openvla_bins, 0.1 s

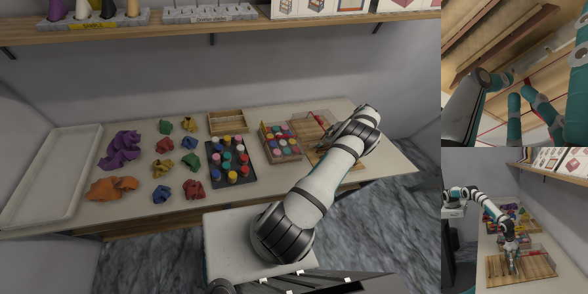R 677 -50 994, -3 44 90, -18 -88 43, 16, tips 0 -16 146, 105 -34 136, 10 13 147, -10 13 146, -105 -34 136. Base. Camera 854, 0 -59 -81

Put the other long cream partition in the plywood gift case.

128 128 129 128 128 128 27 128 128 128 128 128 128 128 128 128 128 128 128 128 128 128 128 128 128
